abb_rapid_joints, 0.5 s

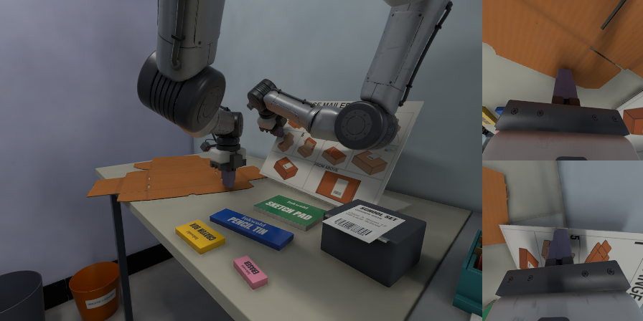R joints 7 -7 4 101 -48 -91 -14, 460 -333 155, 15 -67 -73, -3 -74 67, 0. L joints 33 -6 -63 58 26 -79 51, 451 -91 25, 3 -2 -100, -9 -100 1, 0. Torso joints 498. Base. Camera -85 368 260, 70 -67 -23, -69 -72 1
T_ROB_R: MoveAbsJ [7.1,-6.7,3.8,101.4,-48.1,-91.4,-14.0], vmax, fine, tool0;
T_ROB_R: g_MoveTo 0.0;
T_ROB_L: MoveAbsJ [33.5,-6.3,-63.4,58.4,26.4,-79.5,50.5], vmax, fine, tool0;
T_ROB_L: g_MoveTo 0.0;
Set_torso [497.9];
Set_base [0.0,0.0,0.0];

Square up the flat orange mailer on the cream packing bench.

T_ROB_R: MoveAbsJ [7.8,-7.9,4.8,99.7,-50.0,-92.8,-10.9], vmax, fine, tool0;
T_ROB_L: MoveAbsJ [41.8,-12.5,-62.1,35.8,27.0,-63.1,35.6], vmax, fine, tool0;
Set_base [0.1,0.0,0.0];
